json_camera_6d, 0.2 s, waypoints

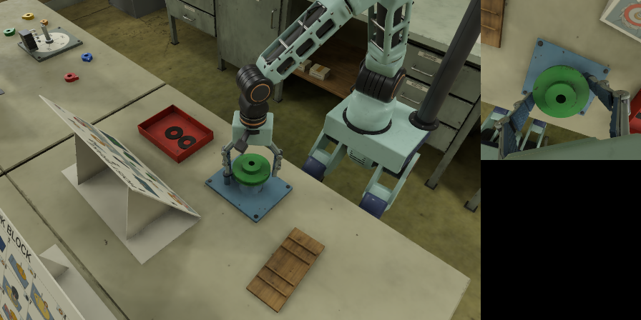R 30 26 994, 0 68 74, -99 -7 7, 113. Base. Camera 835, 0 -67 -74
{"arm": {"position": [0.030, 0.026, 0.994], "rotation": [-0.101, 0.731, -0.675, -0.995, -0.074, 0.069], "gripper": 0.113}, "base": [0.000, 0.000, 0.000]}

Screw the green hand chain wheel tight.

{"arm": {"position": [0.030, 0.026, 0.993], "rotation": [-0.101, 0.732, -0.674, -0.995, -0.075, 0.068], "gripper": 0.125}, "base": [0.000, 0.000, 0.000]}
